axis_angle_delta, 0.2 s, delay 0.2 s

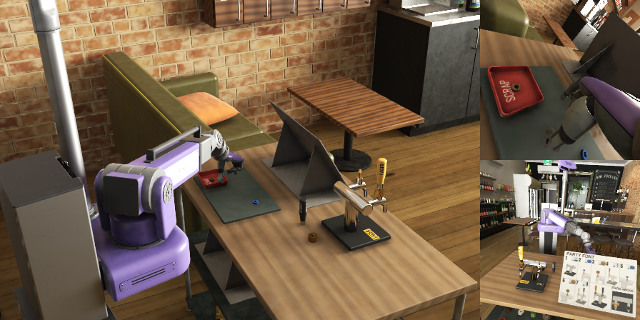R 575 426 850, 0 1 -100, 93 36 0, 39, tips 15 7 118, 15 87 119, 6 36 87, -8 32 78, -18 32 70. Base. Camera -367 -1189 1886, 46 76 -46, 84 -54 -4

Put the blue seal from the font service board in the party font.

position: 2.1 -9.9 -0.7; rotation: -0.31 -0.02 -0.95 1.8; gripper: 1.7; thumb: 0.1 1.5 -1.4; index: 0.1 -1.7 -1.3; middle: 0.0 0.0 0.0; ring: 0.0 0.0 0.0; little: 0.0 0.0 0.0
